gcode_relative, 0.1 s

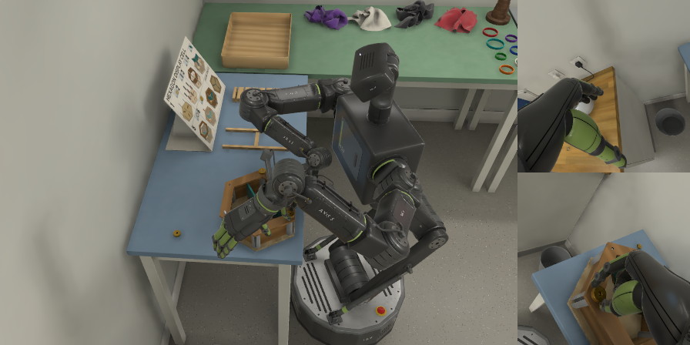R 321 75 967, 0 0 -100, 99 16 0, 2, tips 1 33 125, 30 57 125, 7 45 69, -10 42 62, -22 41 56. L 523 341 1286, -1 0 -100, -100 0 1, 96, tips 15 12 123, 21 -106 124, 4 -106 125, -13 -107 122, -28 -104 102. Base. Camera 621 955 2207, -15 -65 -75, -97 26 -3

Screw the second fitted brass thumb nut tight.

T1 G91 G1 X0.0 Y0.0 Z0.0 A0.0 B0.0 C0.0 S0.0
T1 M100 (thumb) 3.7 -2.1 1.0
